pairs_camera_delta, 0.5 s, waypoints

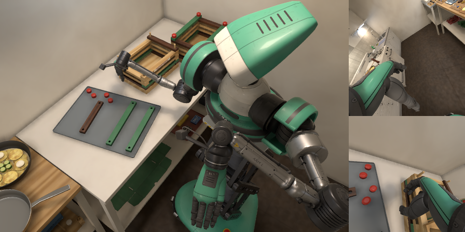R -287 -215 1620, 3 63 78, -37 -71 59, 39, tips 15 20 124, 24 74 126, 6 74 125, -10 40 66, -22 39 59. L 76 238 828, 4 64 77, 33 -73 59, 96, tips 15 12 123, 21 -106 124, 4 -106 125, -13 -107 122, -28 -104 102. Base. Camera 1244, -3 -63 -77

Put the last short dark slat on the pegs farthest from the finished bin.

R: position x=-110 y=+144 z=-52 rotation rx=-1.3 ry=-19.5 rz=-24.0 thumb thumb_x=+0 thumb_y=+0 thumb_z=+0 ring ring_x=+0 ring_y=+1 ring_z=-1 little little_x=+0 little_y=+0 little_z=-1 | L: position x=+0 y=+0 z=+0
